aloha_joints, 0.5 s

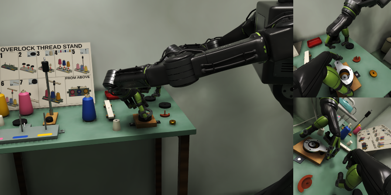R joints 47 41 -61 108 33 -64 42, 516 -127 860, 8 3 -100, 94 33 9, 17, tips 17 25 106, 17 70 108, 7 43 75, -10 40 66, -22 39 60. L joints 73 10 -93 42 133 -70 -51, 507 -11 849, -48 -11 -87, -21 98 -1, 96, tips 15 12 123, 24 -103 125, 6 -106 125, -10 -41 66, -21 -39 59. Torso joints 428. Base. Camera 285 1137 1332, 17 -92 -34, -98 -18 -1
[1.282, 0.171, -1.630, 0.724, 2.313, -1.221, -0.888, 1.00, 0.015, 0.012, 0.123, 0.024, -0.103, 0.125, 0.006, -0.106, 0.125, -0.010, -0.041, 0.066, -0.021, -0.039, 0.059, 0.818, 0.721, -1.069, 1.885, 0.569, -1.110, 0.737, 0.17, 0.017, 0.025, 0.106, 0.017, 0.070, 0.108, 0.007, 0.043, 0.075, -0.010, 0.040, 0.066, -0.022, 0.039, 0.060, 0.428, 0.000, 0.000, 0.000]

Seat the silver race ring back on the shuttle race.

[1.292, 0.173, -1.626, 0.734, 2.311, -1.224, -0.875, 1.00, 0.015, 0.012, 0.123, 0.024, -0.106, 0.124, 0.006, -0.106, 0.126, -0.010, -0.041, 0.066, -0.021, -0.039, 0.059, 0.841, 0.748, -1.079, 1.853, 0.667, -1.021, 0.602, 0.17, 0.017, 0.025, 0.106, 0.017, 0.070, 0.108, 0.007, 0.043, 0.075, -0.010, 0.041, 0.066, -0.021, 0.039, 0.059, 0.428, 0.000, 0.000, 0.000]
